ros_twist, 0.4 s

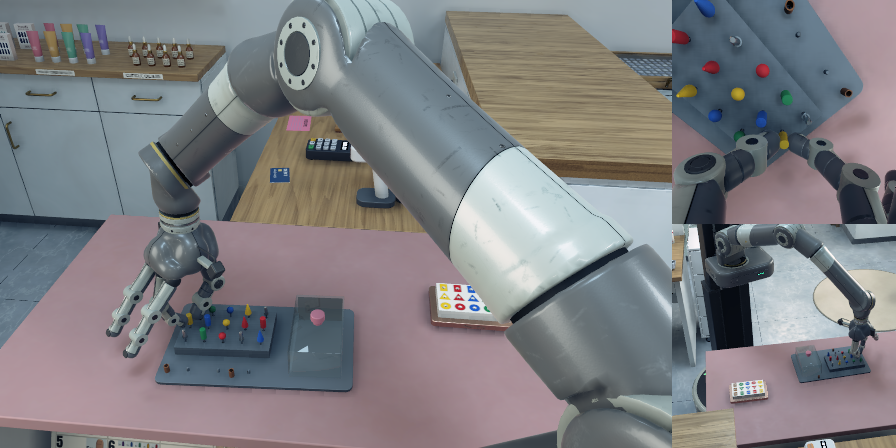R 662 323 58, -3 7 -100, -49 87 7, 5, tips 0 -15 175, 30 116 164, 0 13 178, -30 116 164. Base. Camera -74 253 697, 81 -21 -55, -24 -97 1

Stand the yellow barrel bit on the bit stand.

twist: {linear: {x: 0.000, y: -0.035, z: 0.115}, angular: {x: 0.00, y: 0.00, z: -0.02}}
gripper: {position: 0.000}
thumb: {thumb_x: 0.000, thumb_y: 0.000, thumb_z: 0.000}
index: {index_x: 0.000, index_y: -0.026, index_z: 0.016}
middle: {middle_x: 0.000, middle_y: 0.000, middle_z: 0.000}
ring: {ring_x: 0.000, ring_y: -0.026, ring_z: 0.016}
cmd_vel: {linear: {x: 0.000, y: 0.000}, angular: {z: 0.000}}
